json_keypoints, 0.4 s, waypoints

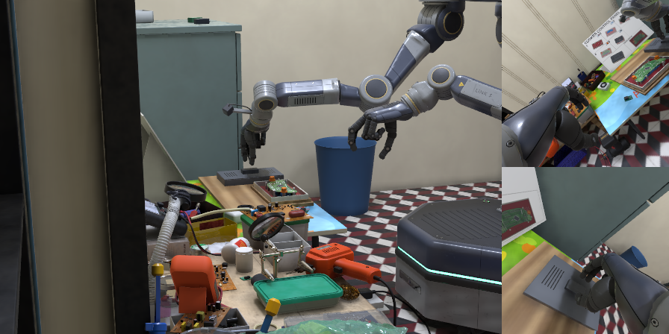R 616 -342 397, 1 -4 -100, 3 -100 4, 29, tips 15 24 124, 23 69 126, 6 69 126, -10 40 66, -22 39 60. L 430 132 508, 30 -7 -95, -93 20 -31, 57, tips 15 -10 124, 23 -83 125, 6 -83 125, -10 -41 66, -21 -39 59. Base. Camera 1129 1888 903, -22 -95 -23, -97 23 -2
{"right": {"points": [615.5, -337.7, 517.4, 615.3, -317.7, 396.5, 616.9, -367.1, 398.4], "thumb": [15.3, 24.3, 124.5], "index": [23.3, 68.7, 125.6], "middle": [5.7, 68.8, 125.5], "ring": [-10.0, 40.1, 66.1], "little": [-21.5, 39.0, 59.6]}, "left": {"points": [393.9, 140.0, 622.0, 394.1, 139.3, 495.9, 466.0, 124.0, 519.9], "thumb": [15.1, -10.3, 124.2], "index": [23.5, -82.6, 125.1], "middle": [6.4, -82.7, 124.9], "ring": [-9.5, -40.5, 65.7], "little": [-21.0, -39.2, 59.3]}, "base": [0.0, 0.0, 0.000]}

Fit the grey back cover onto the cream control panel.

{"right": {"points": [616.2, -338.2, 488.7, 615.1, -317.7, 368.0, 616.5, -366.9, 369.7], "thumb": [15.4, 24.5, 124.4], "index": [23.5, 68.6, 125.6], "middle": [5.7, 69.5, 125.6], "ring": [-10.0, 40.1, 65.9], "little": [-20.9, 39.1, 59.0]}, "left": {"points": [394.0, 140.1, 621.9, 394.1, 139.4, 495.8, 466.2, 124.1, 519.7], "thumb": [15.0, -10.7, 124.1], "index": [23.4, -82.1, 125.1], "middle": [6.4, -83.1, 124.9], "ring": [-9.5, -40.6, 65.4], "little": [-20.8, -39.1, 59.3]}, "base": [0.1, 0.2, 0.000]}
